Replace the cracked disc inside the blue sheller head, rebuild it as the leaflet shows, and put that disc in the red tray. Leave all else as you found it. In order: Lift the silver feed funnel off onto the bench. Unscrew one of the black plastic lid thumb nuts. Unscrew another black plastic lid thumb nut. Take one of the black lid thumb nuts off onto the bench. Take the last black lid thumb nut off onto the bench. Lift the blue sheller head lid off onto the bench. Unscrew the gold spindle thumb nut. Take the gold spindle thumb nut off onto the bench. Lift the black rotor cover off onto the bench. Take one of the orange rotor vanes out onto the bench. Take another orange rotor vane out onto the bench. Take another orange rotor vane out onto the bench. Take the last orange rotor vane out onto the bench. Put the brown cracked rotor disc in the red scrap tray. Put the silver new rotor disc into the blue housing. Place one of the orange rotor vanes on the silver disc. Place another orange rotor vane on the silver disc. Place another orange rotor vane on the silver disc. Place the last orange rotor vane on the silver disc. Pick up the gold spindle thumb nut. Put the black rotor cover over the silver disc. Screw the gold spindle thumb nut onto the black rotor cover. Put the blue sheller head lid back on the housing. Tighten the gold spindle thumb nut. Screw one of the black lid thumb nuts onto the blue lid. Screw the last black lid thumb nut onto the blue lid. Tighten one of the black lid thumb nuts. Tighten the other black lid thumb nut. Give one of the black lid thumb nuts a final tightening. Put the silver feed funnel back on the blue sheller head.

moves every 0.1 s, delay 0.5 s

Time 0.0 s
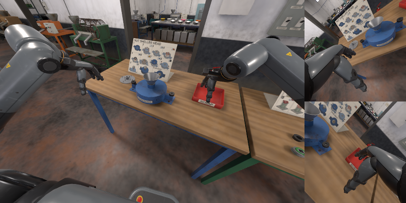C544 R567577349500600501522499597096t517487622i529606624m506607625r482607621e618557260 L428566349500600501479501402096t517513622i529394623m506393625r482393621e377569265 E512544

hold
R500497500 L500497500
R500491500e500491500 L500491500e500491500
R500482500e500482500 L500483500e500482500
R500476499e500477500 L500476499e500477501
R500476499e500478501 L500475499e500478502
R500479500e500481501 L500478500e500480501
R500482500e500482500 L500482501e500481500
R500482500e500482500 L500482500e500482500
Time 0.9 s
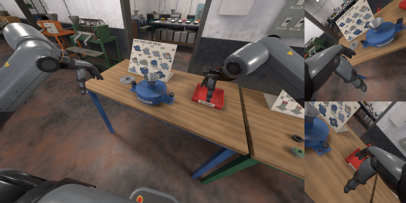C544 R567577349500600500522500597096t517487622i529606624m506607625r482607621e618558260 L428566349500600501479500402096t517513622i529394623m506393625r482393621e377570265 E512544

R500484500e500483500 L500484499e500483499
R500490500e500486499 L500490499e500488497
hold
hold
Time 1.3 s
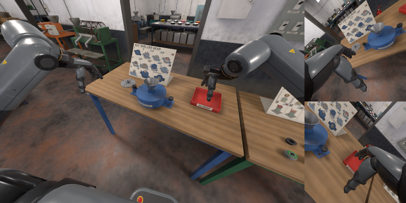C544 R567575349500600501522499597096t517487622i529606624m506607625r482607621e618557261 L428564349500600501479500402096t517513622i529394623m506393625r482393621e377569266 E512544

hold
hold
L500499500
B500500503
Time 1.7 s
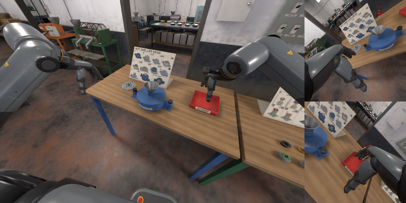C543 R567577349500600500522500597096t517487622i529606624m506607625r482607621e618557260 L428566349500600501479501402096t517513622i529394623m506393625r482393621e377569265 E512544

B500500510
B500500520
B500500531
R498500500 L498500499 B500500540
L498500499 B500500549
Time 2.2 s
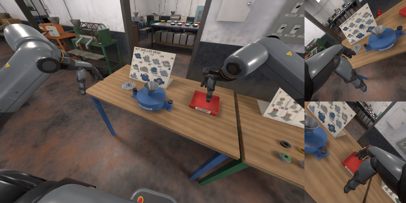C544 R567577349500600500522500597096t517487622i529606624m506607625r482607621e618556260 L428566349500600501479500402096t517513622i529394623m506393625r482393621e377569265 E512544

B500500556
R499499500 B500500562
B500500567
L499500499 B500500573
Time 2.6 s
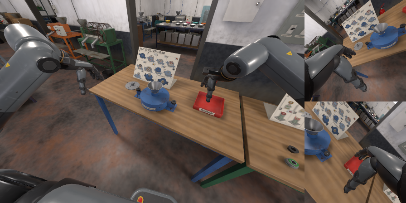C544 R567577349500600501522499597096t517487622i529606624m506607625r482607621e618556260 L428566349499600501479500402096t517513622i529394623m506393625r482393621e377569265 E512544

R499500500 B500500577
B500500580
B500500581
B500500582
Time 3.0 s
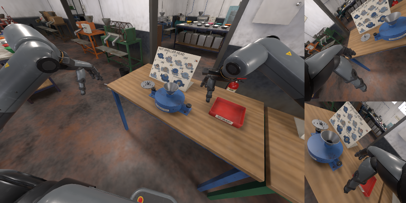C544 R566577349500600501522499597096t517487622i529606623m506607625r482607621e618556260 L428566348500600501479500402096t517513622i529394623m506393625r482393621e377569265 E512544

B500500580
B500500579
B500500575
B500500569
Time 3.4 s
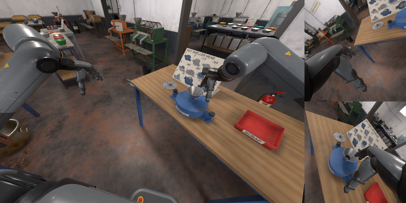C544 R566577349500600500522500597096t517487622i529606623m506607625r482607621e618556261 L427566348500600500479500402096t517513622i529394623m506393625r482393621e377569264 E512544

B500500563
L501499500 B500500556
B500500548
R501499499 L501500500 B500500540
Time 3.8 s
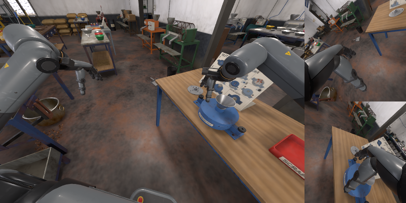C544 R566577349500600500522500597096t517487622i529606623m506607625r482607621e618556261 L427566348500600501479500402096t517513622i529394623m506393625r482393621e377569264 E512544

B500500531
R502500499 L501500500 B500500522
B500500512
L502499500 B502500503
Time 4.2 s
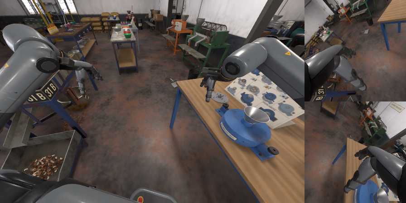C544 R566577349500600500522500597096t517487622i529606623m506607625r482607621e618556261 L428566348500600501479501402096t517513622i529394623m506393625r482393621e377569265 E512544

R501500500 B508500499
B516500498
B526500498
B535500497
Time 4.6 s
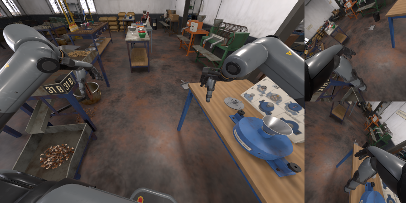C544 R566577349500600500522500597096t517487622i529606624m506607625r482607621e618556260 L428566348500600501479501402096t517513622i529394623m506393625r482393621e377569265 E512544

B543500497
B550500496
B557500496
B562500495
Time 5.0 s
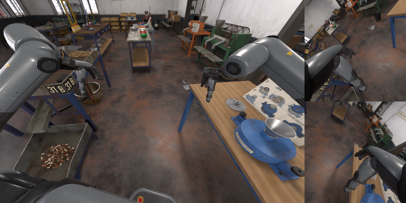C543 R567576349500600501522499597096t517487622i529606624m506607625r482607621e618556261 L428566349500600501478501402096t517513622i529394623m506393625r482393621e377569266 E512544

B565500495
B568499495
B569499495
B569500497
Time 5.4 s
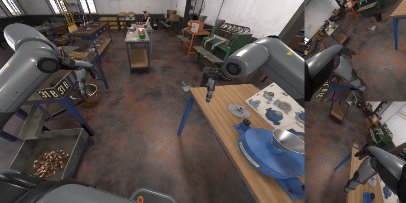C543 R567577349500600501522499597096t517487622i529606624m506607625r482607621e618556261 L428566349500600501479501402096t517513622i529394623m506393625r482393621e377569265 E512544

B568500498
B564500497
B561500495
B555500496
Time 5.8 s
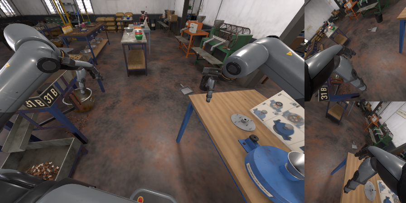C543 R567577349500600501522499597096t517487622i529606623m506607625r482607621e618556260 L428566349500600501479501402096t517513622i529394623m506393625r482393621e377569265 E512544

B549500496
B542500497
B533500498
B525500499
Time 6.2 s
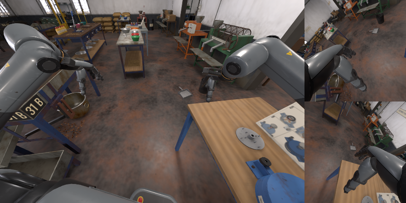C544 R567577348500600500522500597096t517487622i529606623m506607625r482607621e618556260 L428566348500600500479500402096t517513622i529394623m506393625r482393621e377569265 E512544

B515500499
hold
B500500496
B498500489
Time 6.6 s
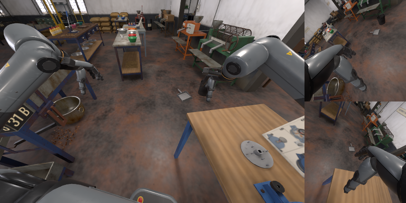C544 R567577348500600500522500597096t517487622i529606623m506607625r482607621e618556259 L428566348499600500479500402096t517513622i529394623m506393625r482393621e377569264 E512544

B496500479
R502501501 L502501502 B494500469
L502500501 B493500461
R502499498 B491500454
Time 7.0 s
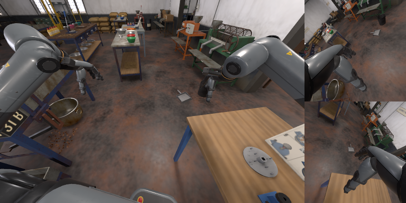C544 R567577348500600500522500597096t517487622i529606623m506607625r482607621e618556259 L428566348500600500479500402096t517513622i529394623m506393625r482393621e377568264 E512544

B490500448
L501499499 B488500442
L501500500 B487501435
B487501430
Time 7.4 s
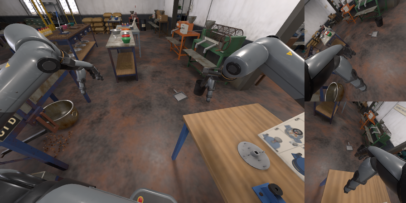C544 R567577348500600500522500597096t517487622i529606623m506607625r482607621e618556260 L428566349500600500478500402096t517513622i529394623m506393625r482393621e377569265 E512544

R501500499 B486501425
B485501423
B485501420
L500499499 B484501418
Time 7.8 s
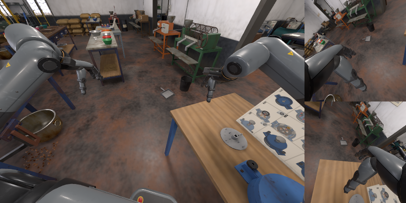C544 R567577348500600501522499597096t517487622i529606623m506607625r482607621e618556260 L428566349500600501479500402096t517513622i529394623m506393625r482393621e377568265 E512544

R500500500 B484501416
B484501416
B484501417
B485501420
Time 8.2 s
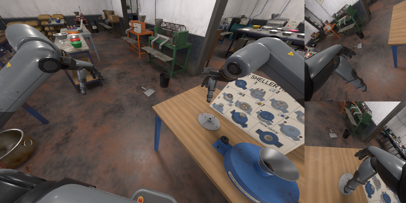C544 R567577348500600500522500597096t517487622i529606623m506607625r482607621e618556259 L428566349500600500479500402096t517513622i529394623m506393625r482393621e377568265 E512544

B485501423
B486501428
B487501433
B488501437
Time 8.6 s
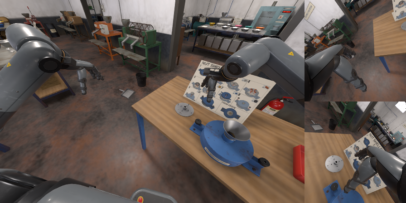C544 R567577348500600501522500597096t517487622i529606623m506607625r482607621e618556259 L429566349500600500479500402096t517513622i529394623m506393625r482393621e377568265 E512544

R499500500 B489501443
L499500500 B490501451
B492501459
B494501467
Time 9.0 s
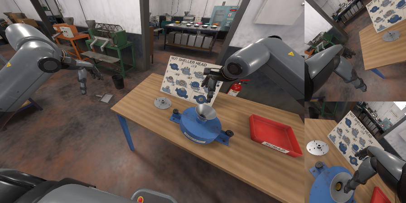C544 R567577348500600501522499597096t517487622i529606623m506607625r482607621e618556260 L429566349499600501479500402096t517513622i529394623m506393625r482393621e377568265 E512544

R498500501 L499501500 B495501475
L499501500 B496500483
R499500501 L498500499 B498500492
hold
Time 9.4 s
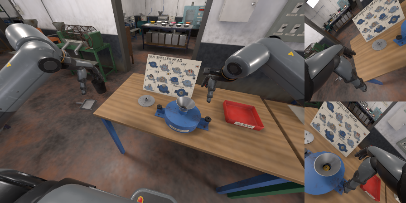C544 R567577348500600501522499597096t517487622i529606623m506607625r482607621e618556260 L428566349499600501478500402096t517513622i529394623m506393625r482393621e377568265 E512544

hold
hold
hold
hold
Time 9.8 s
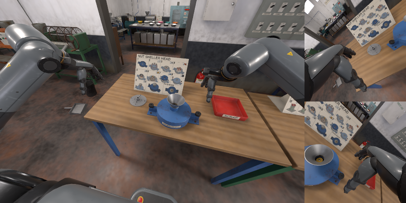C544 R567577348500600501522499597096t517487622i529606623m506607625r482607621e618556260 L428566349499600501479500402096t517513622i529394623m506393625r482393621e377568265 E512544

E497502
E482515
E462532
E449543
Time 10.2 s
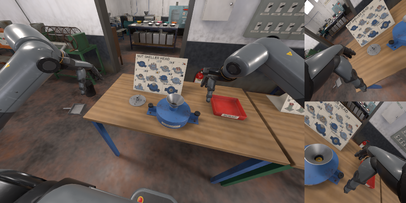C544 R567577349500600501522500597096t517487622i529606623m506607625r482607621e618556260 L428566348500600501479500402096t517513622i529394623m506393625r482393621e377569265 E512544

E456537
hold
hold
hold
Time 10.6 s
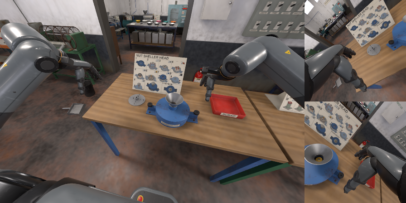C544 R564577350500600501520499598096t517487622i529606623m506607625r482607621e617556263 L426566347500600501480500402096t517513622i529394623m506393625r482393621e376568263 E511545

hold
hold
hold
hold
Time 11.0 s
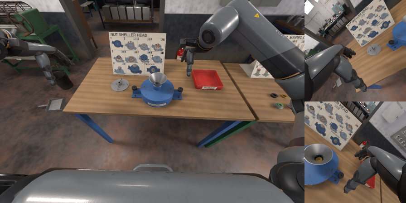C553 R541573362500600501502499600096t517487622i529606623m506607625r482607621e609553286 L405563334499600500499500400096t517513622i529394623m506393625r482393621e372565242 E501554

hold
R499501499499501502500
R498503497498503505500
R497505494497505508500
R497506492495508511500
R496507491493510514500e505505493
R495508489492512517500e506504491
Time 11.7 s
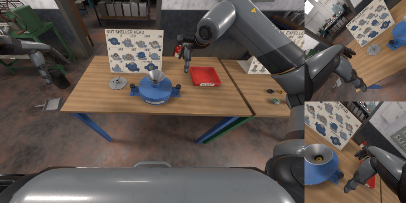C554 R539573363500600500501500600096t517487622i529606623m506607625r482607621e608553288 L404562333499600500500500400096t517513622i529394623m506393625r482393621e372565240 E500554

R494508487490515520500e509505488
R494507486488517522500e508506488
R494506485485520524500e508510486
R495504485483522525500e508509485
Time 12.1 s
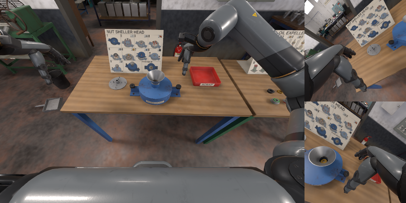C554 R537576360485599495510506599096t517487622i529606623m506607625r482607621e609555286 L404562333499600500500500400096t517513622i529394623m506393625r482393621e372565240 E500554

R495503484481525526500e509508483
R497500484478527527500e509508482
R499498486475529528500e509508480
R501497487472531528500e509506479
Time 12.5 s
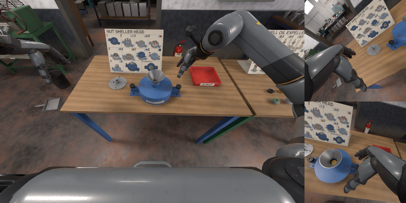C554 R533578354454588487528528592096t517487622i529606623m506607625r482607621e613557281 L404562333500600500500500400096t517513622i529394623m506393625r482393621e372565241 E500554

R503496488469532527500e510505477
R505495490467532526500e508504479
R508495491463533526500e508503478
R511495492461533526500
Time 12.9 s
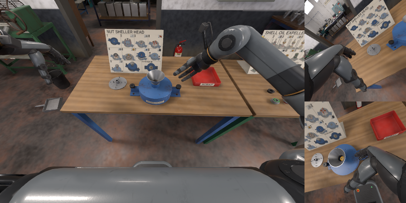C554 R530578348419558490540566564096t517487622i529606623m506607625r482607621e617561274 L404562333500600500500500400096t517513622i529394623m506393625r482393621e372565240 E500554

R513496492459533525500
R513497492457532524500
R514497493456530523500
R514498494455528522500
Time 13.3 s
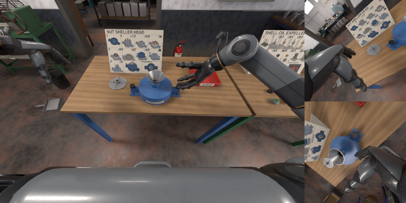C554 R531575344404521517522597506096t517487622i529606623m506607625r482607621e620563264 L404563333500600500500500400096t517513622i529394623m506393625r482393621e372565240 E500554

R514499493454527522500
R514499493454525521500
R514498493455523521500
R512498494457521520500
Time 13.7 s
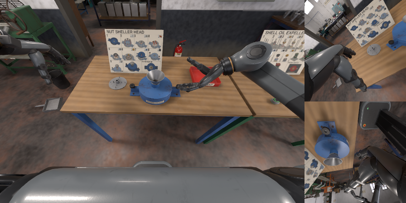C554 R537573341417509555474581447096t517487622i529606623m506607625r482607621e623563254 L404562333500600500500500400096t517513622i529394623m506393625r482393621e372565241 E500554

R511498494458519519500
R510498495460517519500
R509498496463515518500
R509498497466513517500
